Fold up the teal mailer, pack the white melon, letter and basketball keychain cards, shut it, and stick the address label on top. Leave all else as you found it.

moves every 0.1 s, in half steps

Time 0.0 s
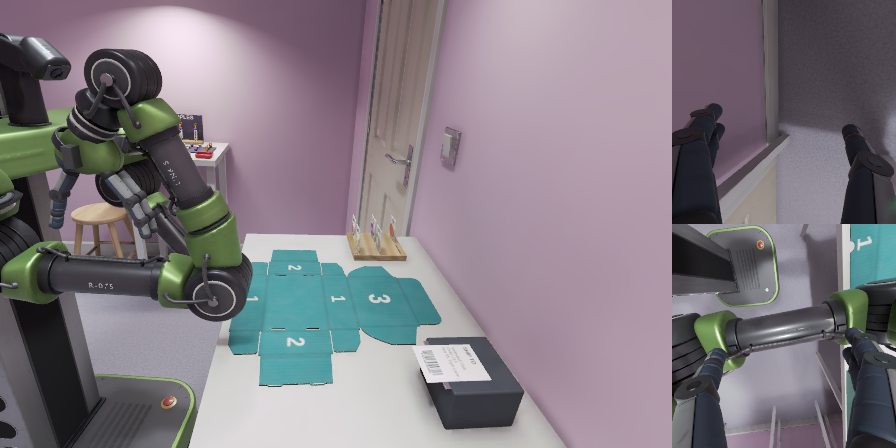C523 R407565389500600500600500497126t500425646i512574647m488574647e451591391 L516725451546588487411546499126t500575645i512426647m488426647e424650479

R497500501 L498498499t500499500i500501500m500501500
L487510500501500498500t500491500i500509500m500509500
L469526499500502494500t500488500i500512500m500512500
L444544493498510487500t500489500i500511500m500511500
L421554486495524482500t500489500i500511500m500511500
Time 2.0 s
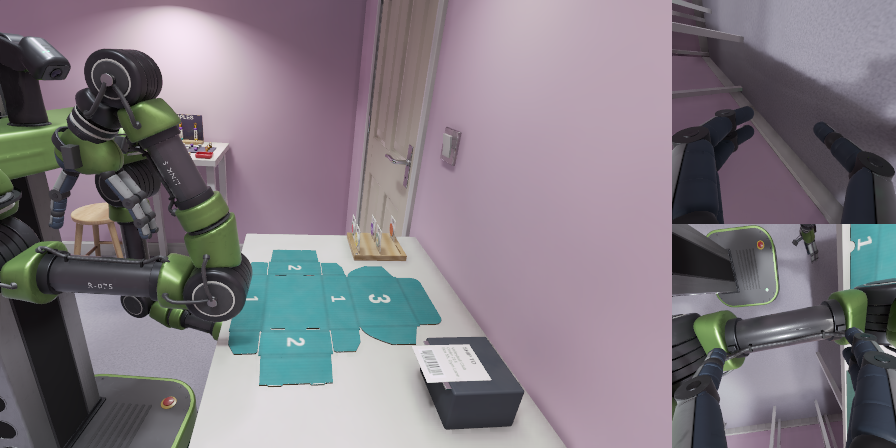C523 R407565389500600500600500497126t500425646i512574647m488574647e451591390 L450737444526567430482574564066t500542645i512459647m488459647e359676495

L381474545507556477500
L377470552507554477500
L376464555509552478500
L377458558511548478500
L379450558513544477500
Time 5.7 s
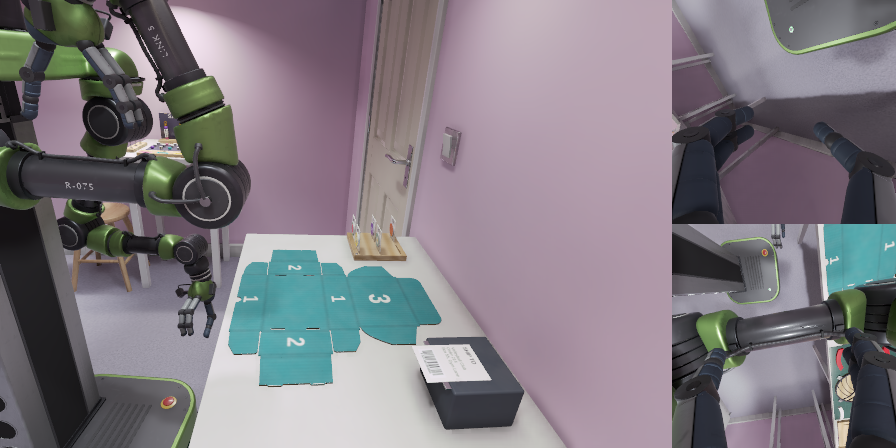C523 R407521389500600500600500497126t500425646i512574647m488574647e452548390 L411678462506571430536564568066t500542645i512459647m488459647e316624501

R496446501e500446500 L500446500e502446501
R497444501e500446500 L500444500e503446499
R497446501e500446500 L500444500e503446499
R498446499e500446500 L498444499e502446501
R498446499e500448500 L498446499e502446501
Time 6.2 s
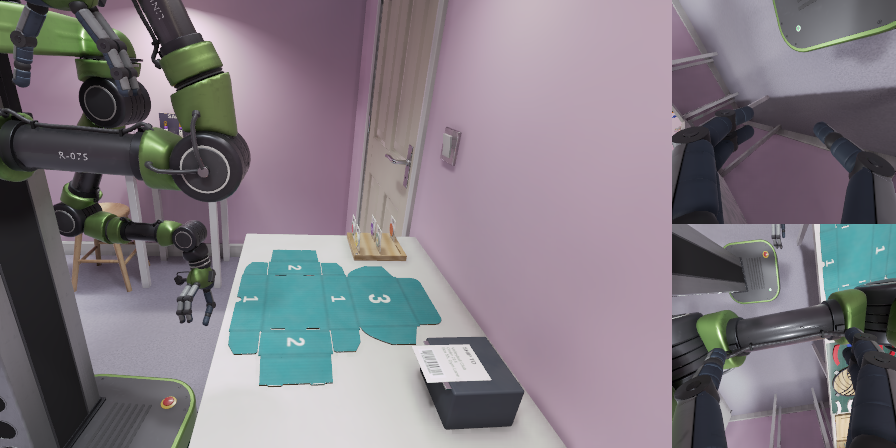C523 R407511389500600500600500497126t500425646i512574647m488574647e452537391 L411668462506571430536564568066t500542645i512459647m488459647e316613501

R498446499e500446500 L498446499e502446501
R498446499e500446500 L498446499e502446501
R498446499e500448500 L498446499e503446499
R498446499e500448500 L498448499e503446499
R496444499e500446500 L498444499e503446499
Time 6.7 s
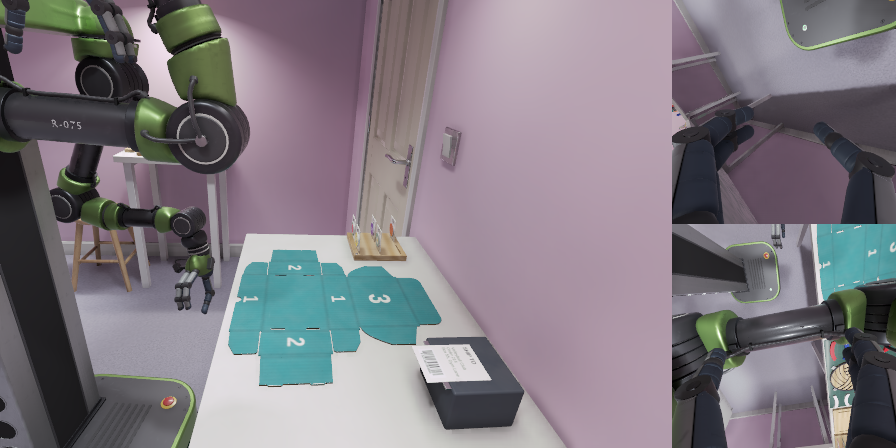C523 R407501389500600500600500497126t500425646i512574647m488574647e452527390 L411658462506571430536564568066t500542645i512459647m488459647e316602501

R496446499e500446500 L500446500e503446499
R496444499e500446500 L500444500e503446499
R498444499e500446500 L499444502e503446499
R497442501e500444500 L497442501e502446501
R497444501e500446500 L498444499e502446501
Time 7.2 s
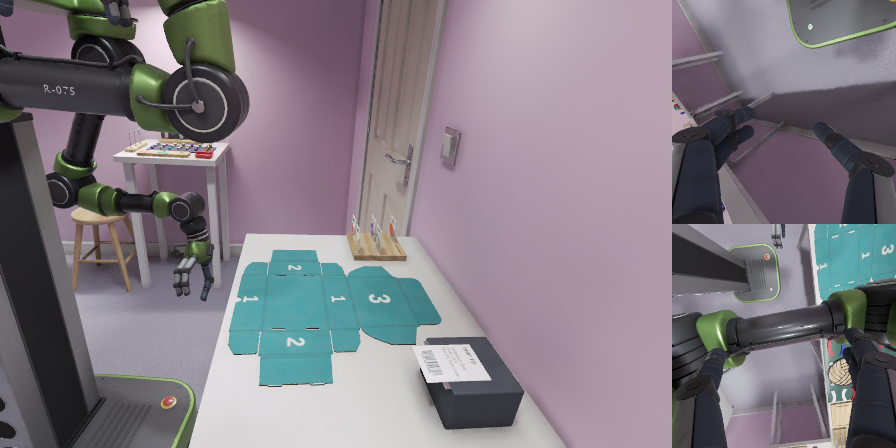C523 R407489389500600500600500497126t500425646i512574647m488574647e452516390 L411646462506571430536564568066t500542645i512459647m488459647e316591501

R497446501e500446500 L498446499e502446501
R498446499e500446500 L498446499e502446501
R498446499e500446500 L498444499e502446501
R496446499e500448500 L498446499e502446501
R496446499e500448500 L498446499e502446501
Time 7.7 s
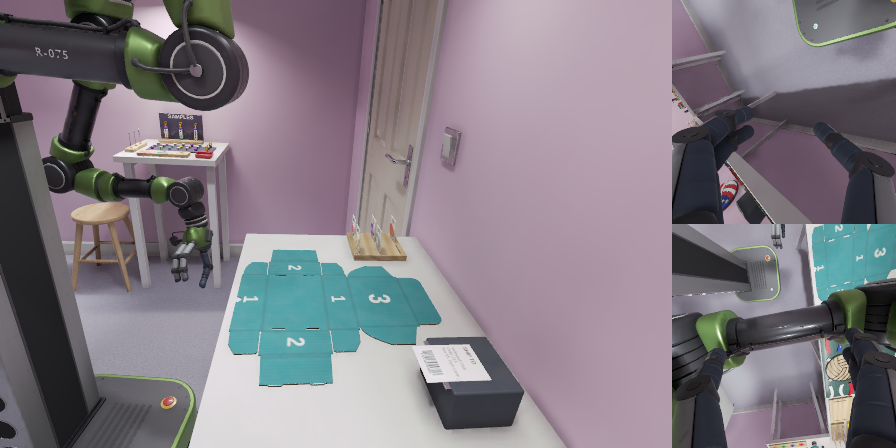C523 R407478389500600500600500497126t500425646i512574647m488574647e452505390 L411635462506571430536564568066t500542645i512459647m488459647e316580501

R496446499e500448500 L498446499e503446499
R498446499e500448500 L498446499e503446499
R498450499e500452500 L498450499e503446499
R498456499e500458500 L498456499e503446499
R496462501e498464499 L500462500e503454499
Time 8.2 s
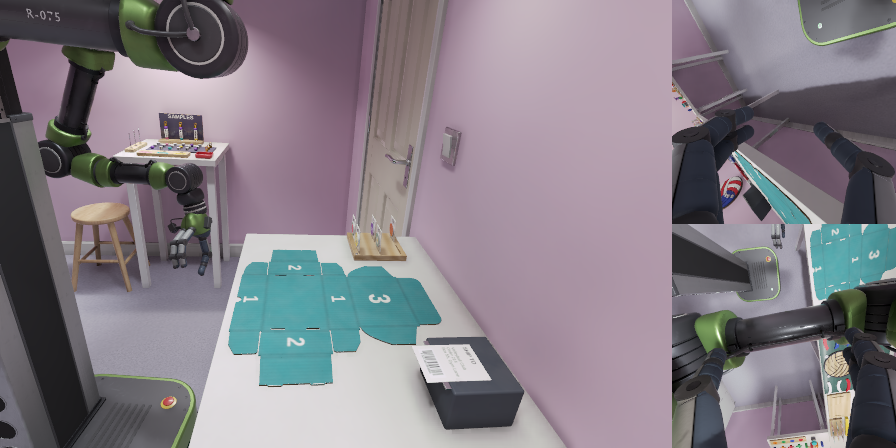C523 R407468389500600500600500497126t500425646i512574647m488574647e452495390 L411626462506571430536564568066t500542645i512459647m488459647e316570501

R496472501 L500470500e503466499
R497480501 L497480501e503480499
R498488499 L497488501e502490501
hold
hold
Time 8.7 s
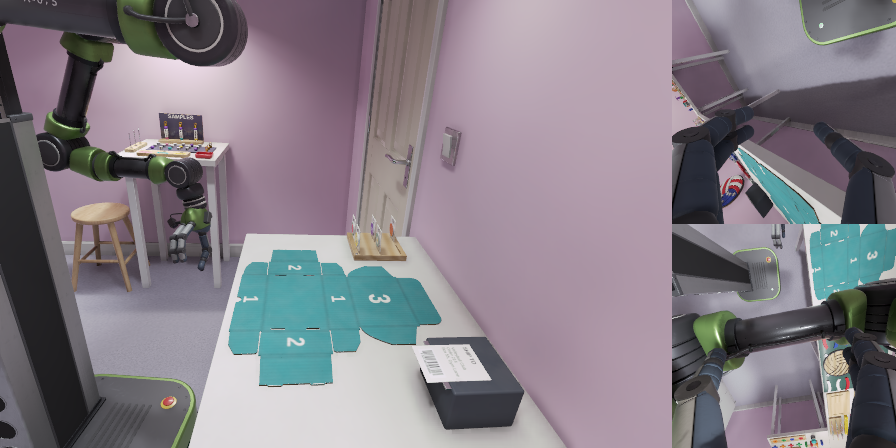C523 R407465389500600500600500497126t500425646i512574647m488574647e451491390 L411623463506571430536564568066t500542645i512459647m488459647e316565501

L498498499
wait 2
L498496499
R496490501e500490500 L498488499e502490501
R496474499e500476500 L498474499e502476501
R496456499e500458500 L498456499e502460501
R498440499e500442500 L498440499e502450501
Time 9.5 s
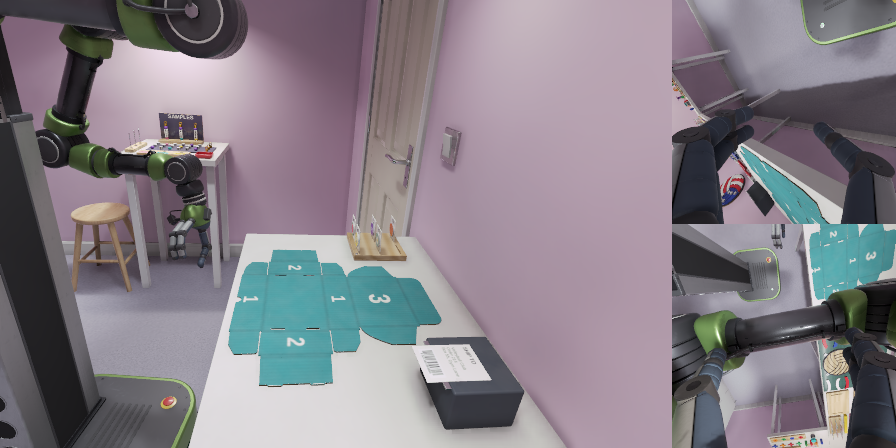C523 R407462389500600500600500497126t500425646i512574647m488574647e451488390 L411619462506571430536564568066t500542645i512459647m488459647e316562501

R498434499e500434500 L498432499e503446499
R497436501e500438500 L498436499e503446499
R497440501e500442500 L498442499e503446499
R496444501e500444500 L498444499e503446499
R496446499e500446500 L500446500e503446499
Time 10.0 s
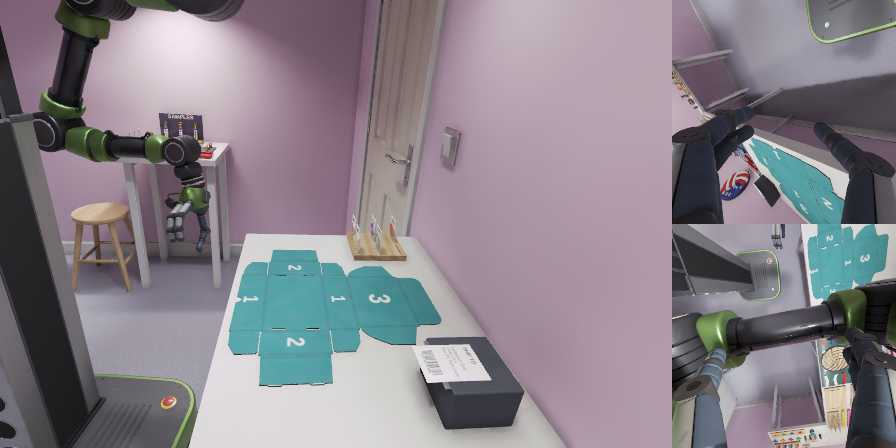C523 R407450389500600500600500497126t500425646i512574647m488574647e452476391 L411607462506571430536564568066t500542645i512459647m488459647e316551501

R496446499e500446500 L500446500e503446499
R498444499e500446500 L497444501e503446499
R498446499e500448500 L497446501e503446499
R498448499e500450500 L498448499e502446501
R496458499e498460499 L498458499e504448501
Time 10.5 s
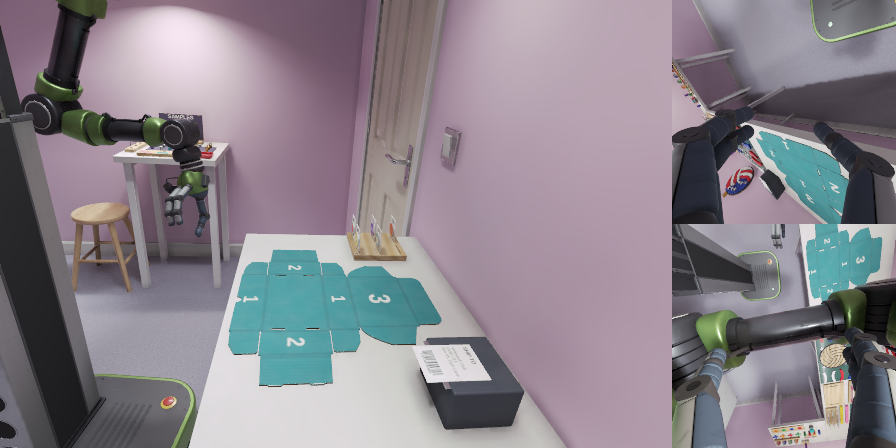C523 R407439389500600500600500497126t500425646i512574647m488574647e452465390 L411596462506571430536564568066t500542645i512459647m488459647e316540501

Le504464501
hold
hold
hold
hold
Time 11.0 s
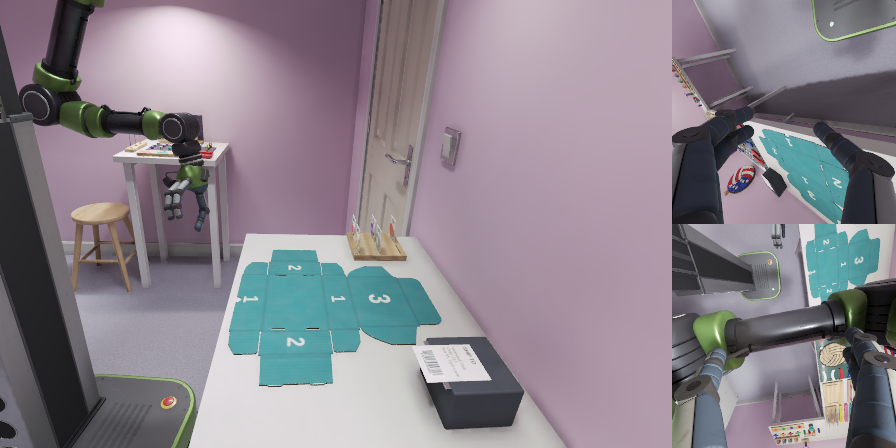C523 R407436389500600500600500497126t500425646i512574647m488574647e451462390 L411593462506571430536564568066t500542645i512459647m488459647e316536501

R502502501500498515500t500507500i500493500m500493500 L516498516500494500500
R508510502501496532500t500512500i500488500m500488500 L534498532500490500500
R516520503504494556500t500511500i500489500m500489500 L551498543500484500500
R526526504506494575500t500511499i500490499m500490499 L558498548500482500500
R532532504509494587500t500511500i500489500m500489500 L560500550500482500500
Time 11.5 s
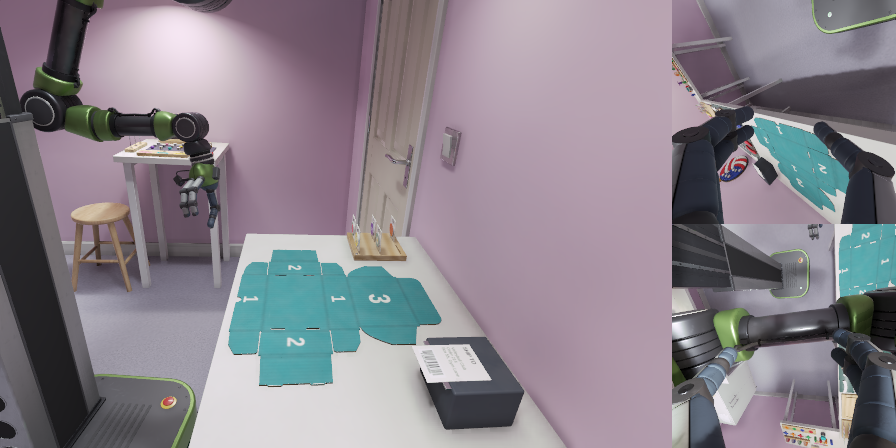C523 R409439390469595502595531501102t500440646i512559647m488559647e449474389 L419593469512571430530564570066t500542645i512459647m488459647e320538495

R536534505510496589500t500511500i500489500m500489500 L560500550502482501500
R537536508514496590500t500512500i500488500m500488500 L559500552502482501500
R537536508516498589500t500511500i500489500m500489500 L554498548500482500500
R541540509518500589500t500502500i500498500m500498500 L539498537
R546542508520504590500t500513499i500490500m500490500 L521498521
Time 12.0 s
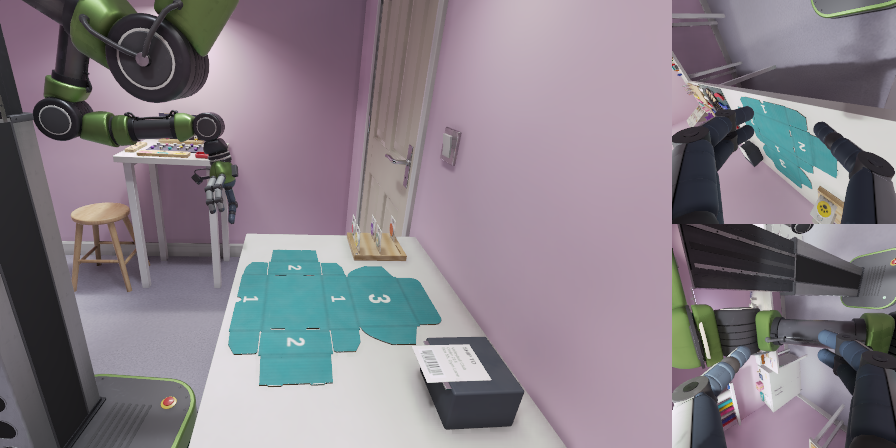C523 R416446391420559510559580509076t500453646i512546647m488546647e438503387 L431593478519571432522564573066t500542645i512459647m488459647e330542491

R550546507521508588500t500501500i500499500m500499500
R552550508522510589500t500514498i500489499m500489499
R555554507522514589500t500499500i500499500m500499500
R558558508523516587500
R561562506521520586500
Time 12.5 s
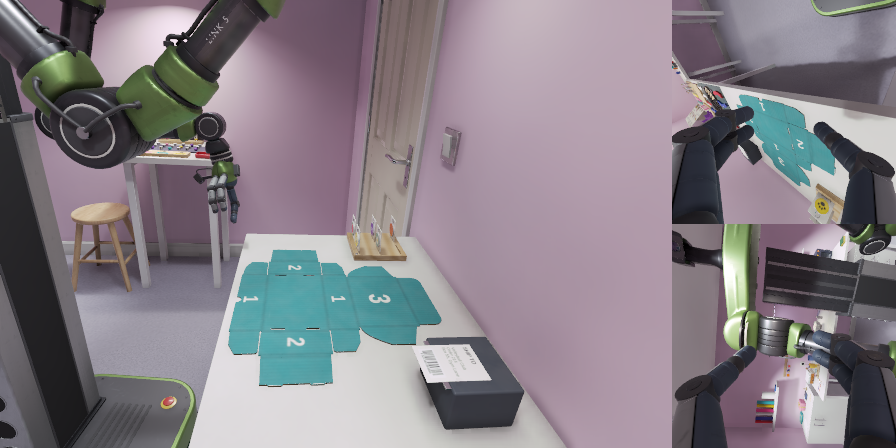C523 R427455393402499522504597522064t500459645i512540647m488540647e418525384 L431593478520571432522564573066t500542645i512459647m488459647e331542490

R565566508521524586500
R567572506519526586500
R570578505517530585500
R570584505513532586500
R572590504511534585500
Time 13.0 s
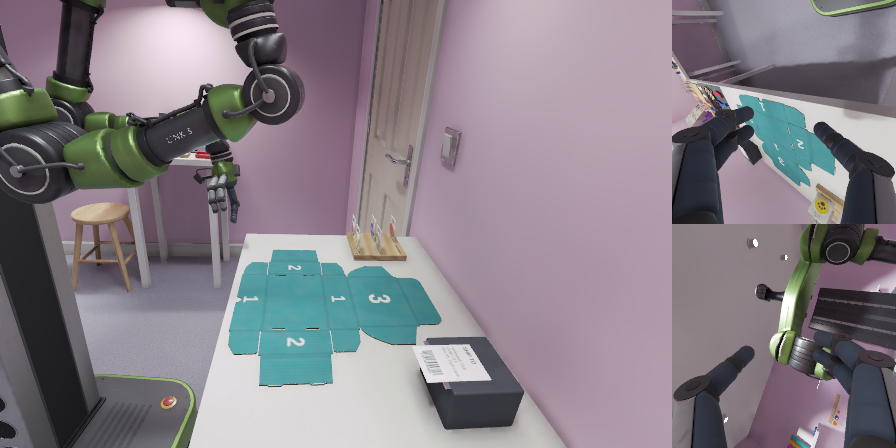C523 R442468394426443535456581539065t500458645i512540647m488540647e395539383 L431593478520571432522564574066t500542645i512459647m488459647e331542490

R573598502507534584500
R575606502505536585500
R573616500503536585500
R573624500498538585500
R570632497495536584500
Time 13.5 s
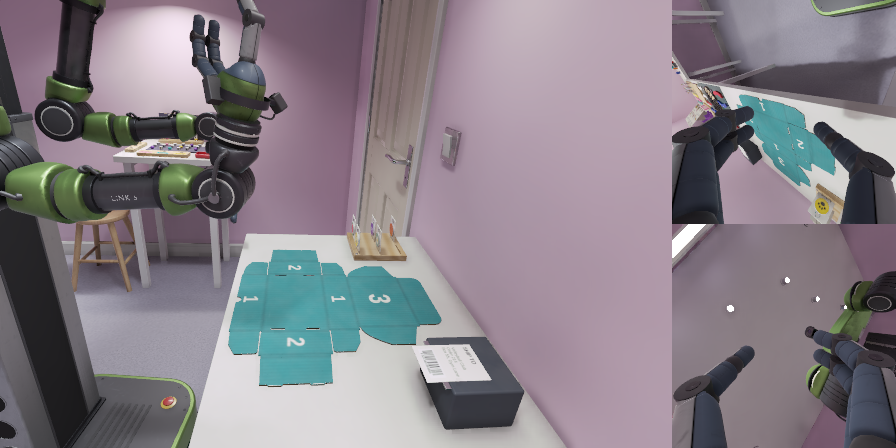C523 R459489394480413545430544556065t500458645i512540647m488540647e373546384 L431593478520571432522564573066t500542645i512459647m488459647e331542490

R568640496490536585500
R563648494488534586500
R556654495486532586500
R550662495481528586500
R542666494479526586500
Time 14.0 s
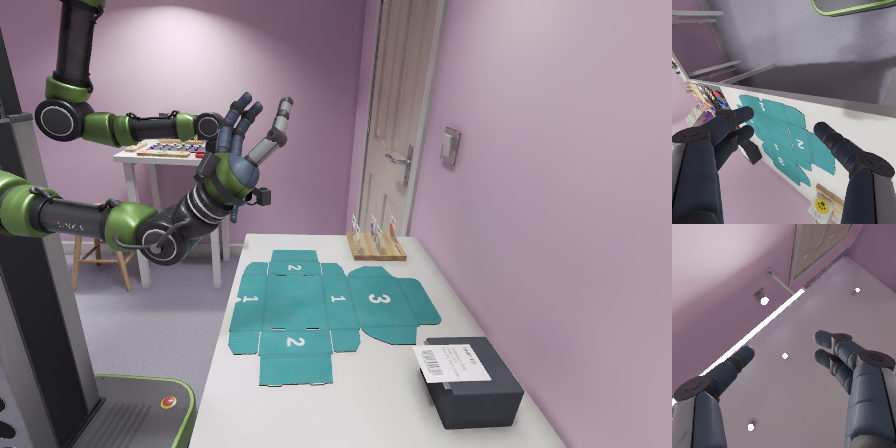C523 R473520393541423549429507570065t500458645i512540647m488540647e355547385 L431593478520571432522564573066t500542645i512459647m488459647e331542490

R532670493477522587500
R521670494475520586500
R508670494474514588500
R495670494472510588500
R481662494475506586500
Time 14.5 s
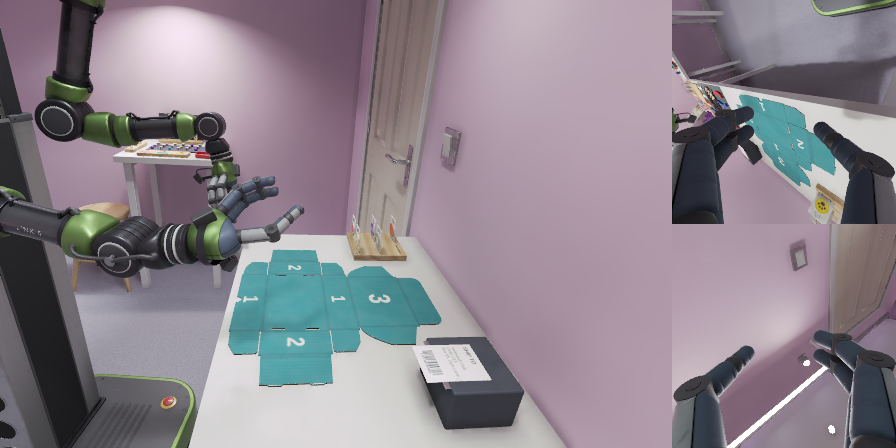C523 R477551392578464551441482578065t500458645i512540647m488540647e341546386 L431593478520571432522564573066t500542645i512459647m488459647e331542490

R470652495476502583500
R459636498479498581500
R449620501480494578500
R440604504483490574500
R433590506486488571500
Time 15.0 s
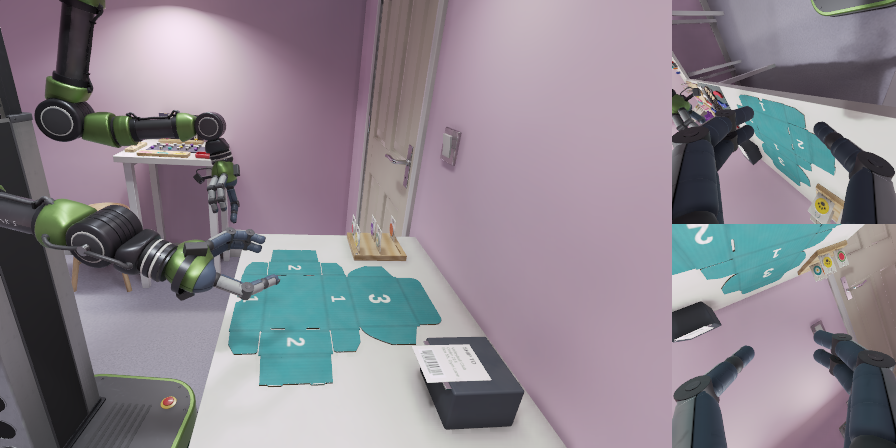C523 R470580392583516553455464582065t500458645i512540647m488540647e333544388 L431593478520571432522564573066t500542645i512459647m488459647e331542490

R427574506487486567500
R420560508490486564500
R415544509494486561500
R412534512496484560500
R408522513499484558500
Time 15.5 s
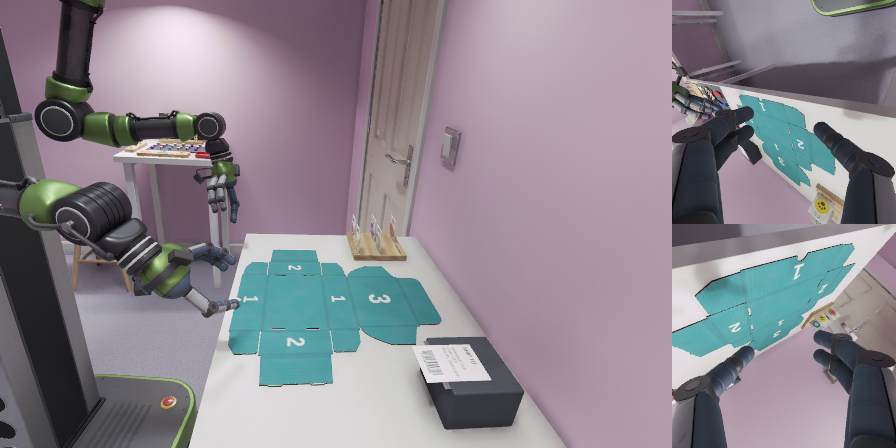C523 R452593394560554559467450580065t500458645i512540647m488540647e329543389 L431593478520571432522564573066t500542645i512459647m488459647e331542490

R406512512501484557500
R402500513502484555500
R402492513502484553500
R412486512504486547500
R428484509503488539500
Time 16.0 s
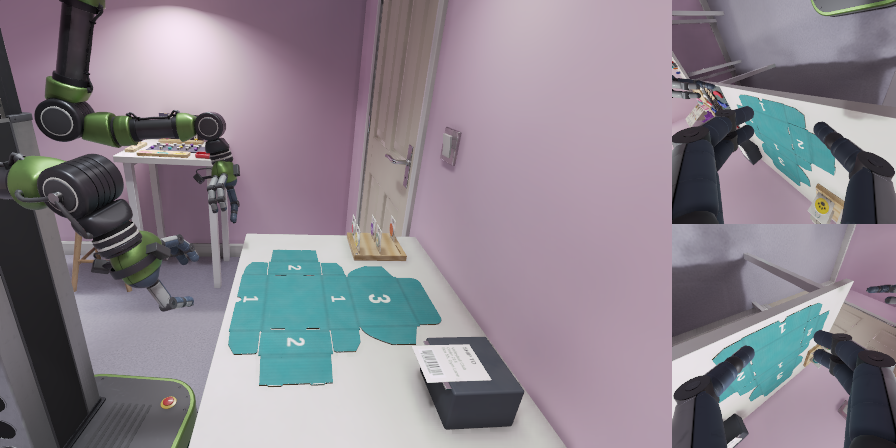C523 R435594397534569564478439576065t500458645i512540647m488540647e328542390 L431593478520571432522564573066t500542645i512459647m488459647e331542490

R452488506503492524500
hold
hold
hold
hold
B501499500
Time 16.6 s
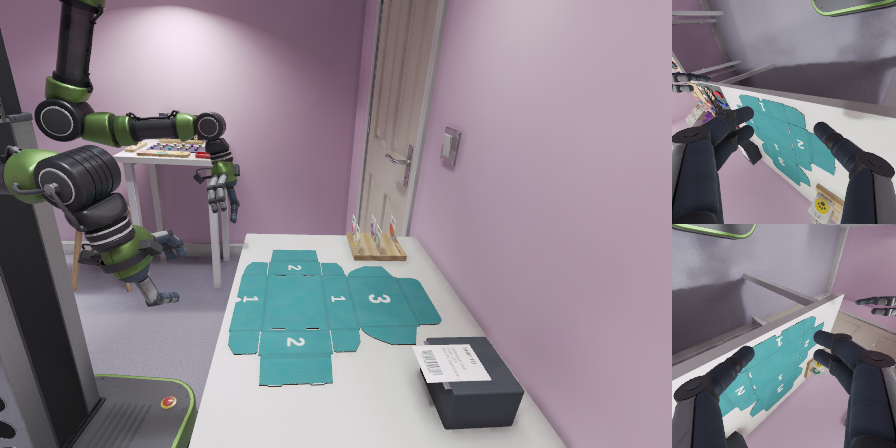C523 R429592398524571566482436575065t500458645i512540647m488540647e328542390 L431593478520571432522564573066t500542645i512459647m488459647e331542490

B506494504
B517484512
B528474519
R509504492501500503500 B537467524
B540464526
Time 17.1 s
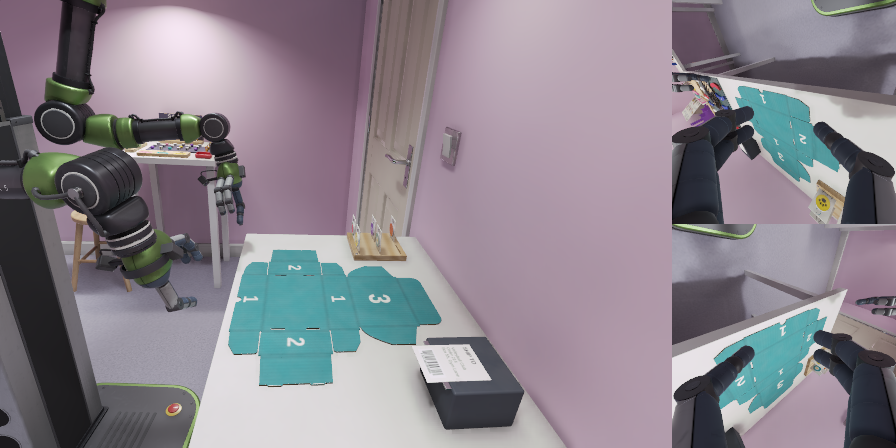C523 R440592393521571567478436574065t500458645i512540647m488540647e341542380 L439593473524571433518564574066t500542645i512459647m488459647e339542480

B539465526
B533470522
R492496506 B524479516
B511490508
hold
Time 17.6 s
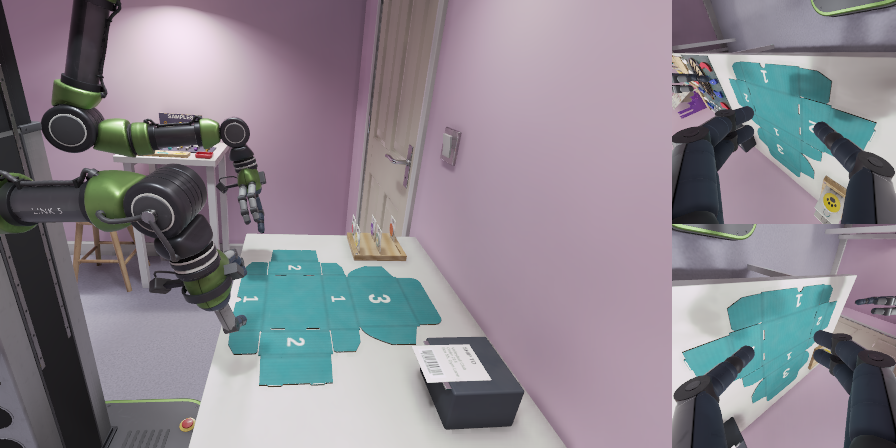C523 R461593385515571569474435572065t500458645i512540647m488540647e360542366 L453594465527571435513564576066t500542645i512459647m488459647e351542465

hold
hold
hold
hold
hold
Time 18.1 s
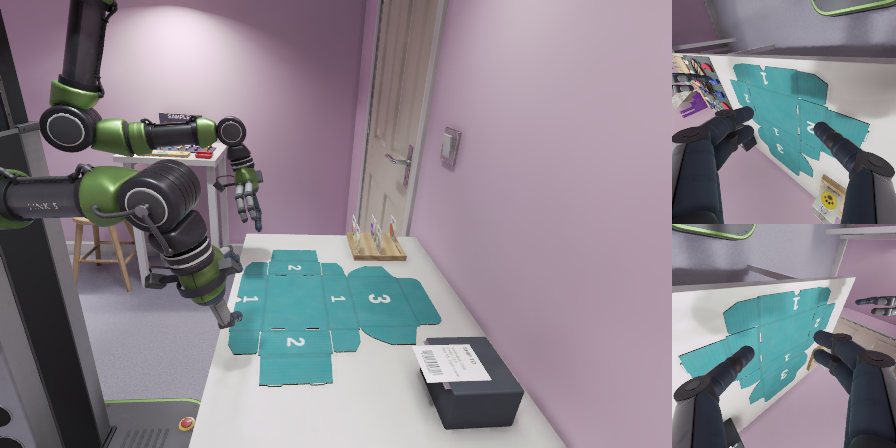C523 R459592386515571569474436572065t500458645i512540647m488540647e360542366 L452593466528571435513564576066t500542645i512459647m488459647e351542466

hold
hold
hold
R499530496 L497528497
R502562488 L499558491
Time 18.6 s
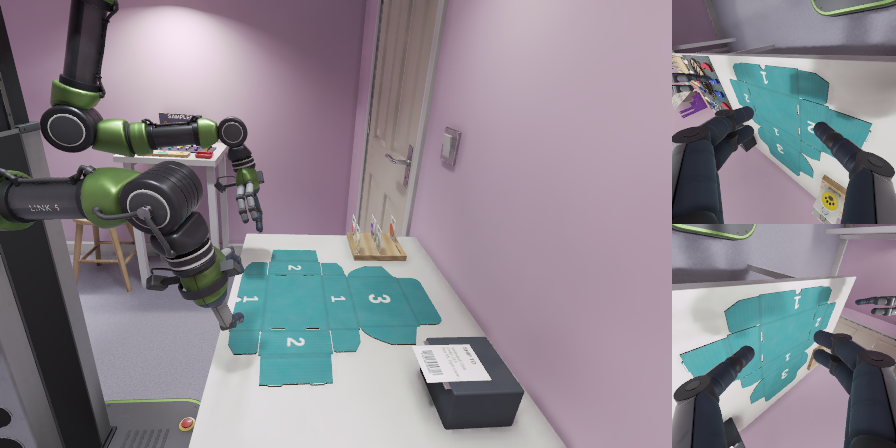C523 R459593386515571569474436572065t500458645i512540647m488540647e360542366 L452594466528571435513564576066t500542645i512459647m488459647e351542466

R505588483500498500500 L500582487500498500500
R506592481 L500588485
R503578490 L498574487
R498558499 L498556487
R495542509 L498542487
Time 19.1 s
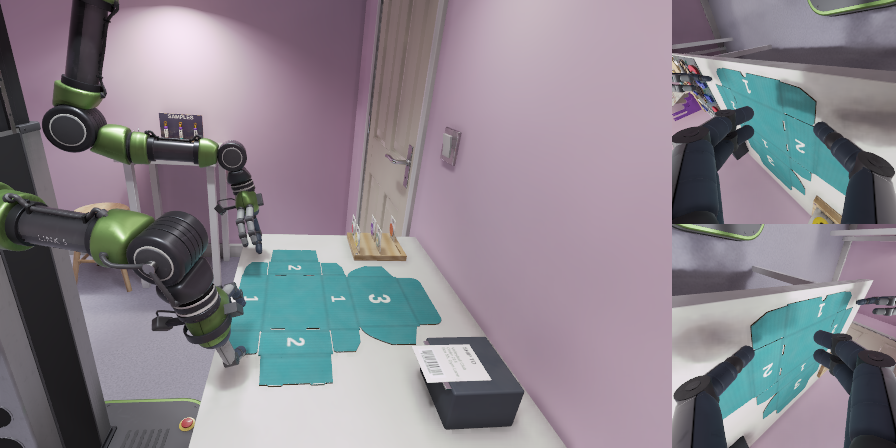C523 R460609383515571569473436572065t500458645i512540647m488540647e363543367 L452609463528571435512564575066t500542645i512459647m488459647e351542467

R496532513 L500532485
R497522518 L502522482
R497512522 L503512478
R494508525 L500508473
R495504528t500496501 L500506473t500504501
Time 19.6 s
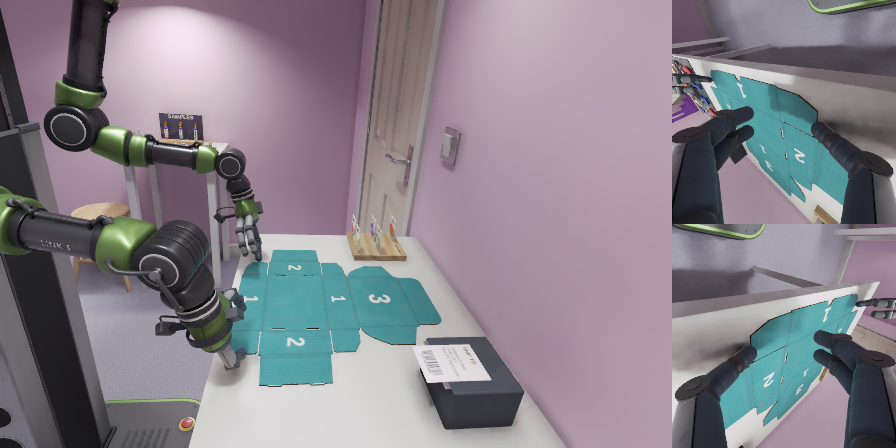C523 R460613386515571568473436572063t500461645i512540647m488540647e363543365 L452613460529571436512564576063t500539645i512459647m488459647e352542469

R495498522 L501498477
R497492518t500496501 L501492484t500504501
R498484514t500498501 L500484485t500503501
R500476515 L502476486t500500501
R500468515 L502468486
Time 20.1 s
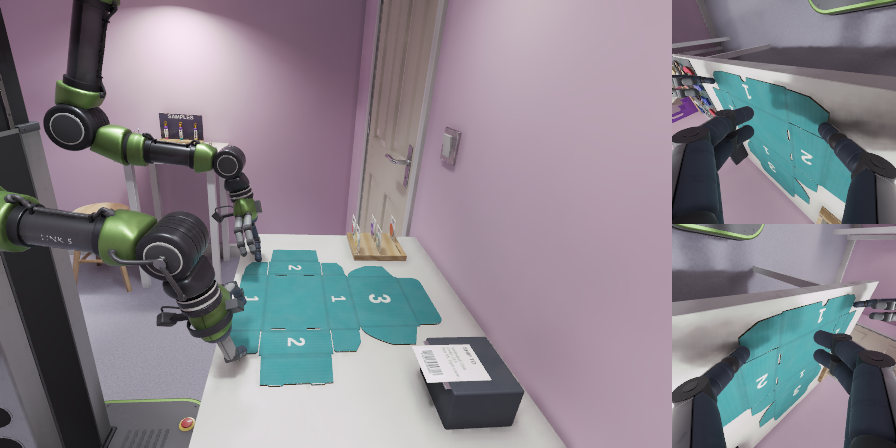C523 R459611389515572568473437573072t500452646i512540647m488540647e362543364 L452611457529572436512563577072t500548646i512459647m488459647e350542471

R497460518t500506500 L502460482t500494500
R495458524t500509500 L501458475t500491500
R494456534t500511500 L502456467t500489500
R493460544t500514500 L503460457t500486500
R491468554506498502500t500507500i500497500m500497500 L504466447494502500500t500492500i500503500m500503500
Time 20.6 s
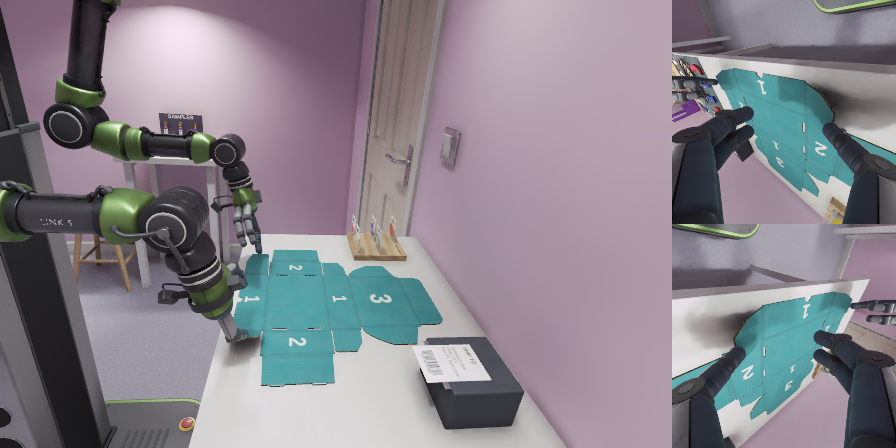C523 R459602392516573567473438574075t500448645i512540647m488540647e360542362 L453602454529572437512562577076t500552645i512459647m488459647e349542473

R492484558514496502500t500514501 L506484441487504500500t500486500
R491504562522494505500t500508500i500494499m500494499 L506502439479506500500t500492501i500506500m500506500
R492524558527492506500t500520500i500487498m500487498 L506524441473508500500t500480500i500513498m500513498
R495536551527492506500t500511499i500487498m500487498 L505536449473508500500t500491500i500512498m500512498
R500536540526494504500t500512498i500485498m500485498 L510536461473506498500t500490499i500513498m500513498
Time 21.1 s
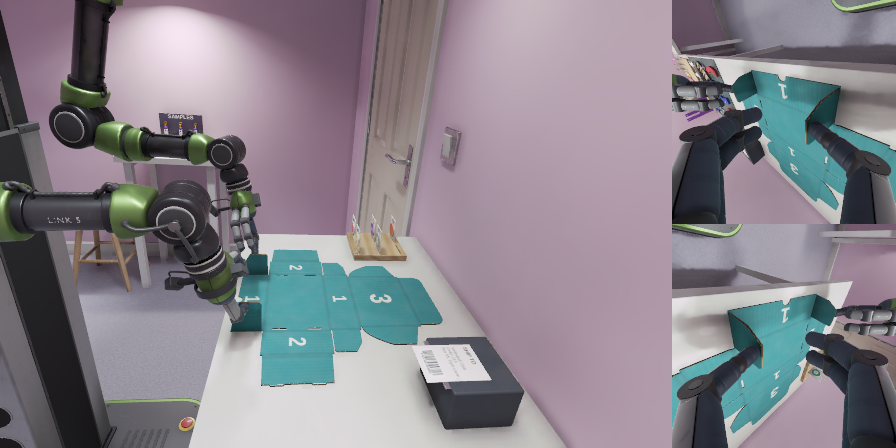C523 R458601402513568572472433568051t500464645i512531646m488531646e362543359 L454601445528568432514567573051t500536645i512468646m488468646e351543476

R499534529522494503500t500506499i500491499m500491499 L507534471478506497500t500496500i500507500m500507500
R497540524518496503500t500506500i500496500m500496500 L503540478482504498500t500496500
R498544520514496502500t500499502i500506502m500506502 L502544480486504498500t500495499i500503500m500503500
R499548516512496502500t500498503 L503548484488504498500t500500502i500495502m500495502
R502548515510496501500t500496503 L506548487490502499500t500501502
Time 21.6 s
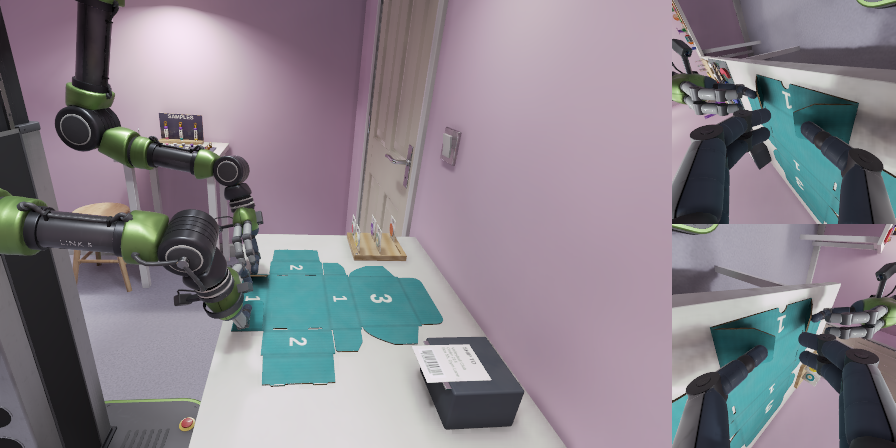C523 R458610408509557582471423557036t500473645i512526646m488526646e365544360 L455610439525557422517577562033t500527644i512477645m488477645e354544475

R501536509 L505536491
Lt500502501i500498500m500498500
Rt500494501
Rt500491502 Lt500508502
Rt500490502 Lt500509502
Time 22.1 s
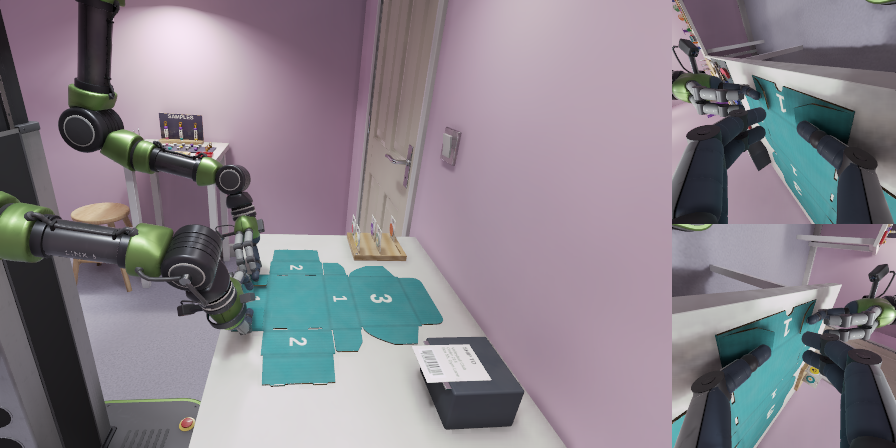C523 R459613409509555583470422555034t500477645i512528646m488528646e367544361 L456613438526555421518578560034t500523644i512472647m488472647e356544475

Rt500488502 Lt500511503
R497502503t500485502i500502500m500502500 L499502497t500515502i500497500m500497500
R498476493496502501500t500483502i500503500m500503500 L496476507504500501500t500517502
R499450483492504500500t500482502 L495450517508498502500t500518502
R501440469488504498500t500480501i500504500m500504500 L492440531512496502500t500520502i500496500m500496500
R502446461486504498500t500487500i500504500m500504500 L492446539514496502500t500513500i500496500m500496500
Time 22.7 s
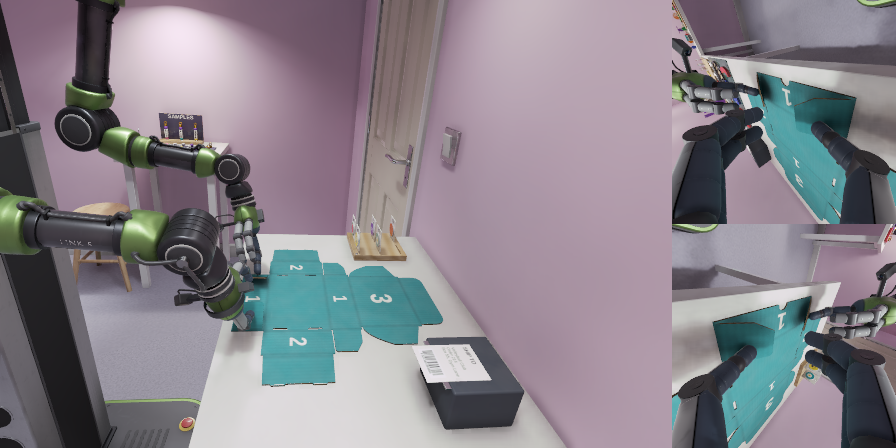C523 R459607406510559580471425559056t500458646i512531646m488531646e365544361 L455607441526559423517576563056t500542647i512468647m488468647e354543475

R502464454484504499500t500489499i500506500m500506500 L490464545516496501500t500510499i500494500m500494500
R509476450484504499500t500499499i500506500m500506500 L499478550516496503500t500501499i500495500m500495500
R549478444485504508500t500506499i500504500m500504500 L533480567513496511500t500494499
R595476438487504515500t500501500 L577476583511498518500t500499500
R634478439487502521500t500507500i500495500m500495500 L614478590507498525500t500493499i500505499m500505499
